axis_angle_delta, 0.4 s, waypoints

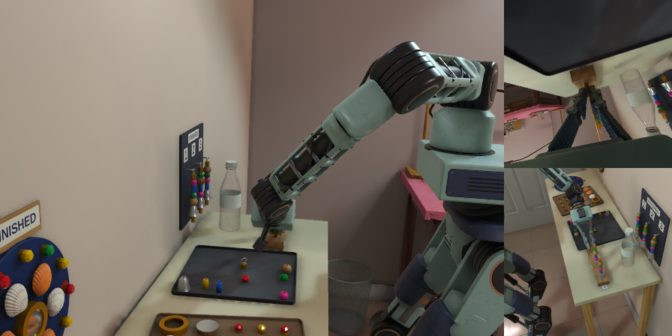R 444 -21 55, 3 -84 -55, 100 2 3, 9. Base. Camera 341 1151 499, 14 -96 -24, -99 -15 4

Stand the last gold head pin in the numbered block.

position: 0.0 0.0 -0.6; rotation: 0.89 -0.36 -0.27 0.1; gripper: 0.0
base: 0.0 0.0 0.0
